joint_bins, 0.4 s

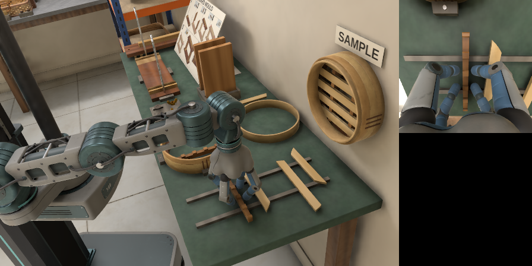R joints 106 -113 76 14 -29 90 57, 548 -52 28, 1 0 -100, 94 -35 0, 40, tips 0 -30 158, 30 0 158, 0 29 158, -30 0 157. Torso joints 471. Base. Camera 624 -701 720, -17 79 -59, 98 11 -15

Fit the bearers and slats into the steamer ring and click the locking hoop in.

128 128 128 128 128 128 128 38 128 136 128 120 128 128 128 122 128 135 128 128 128 128 128 128
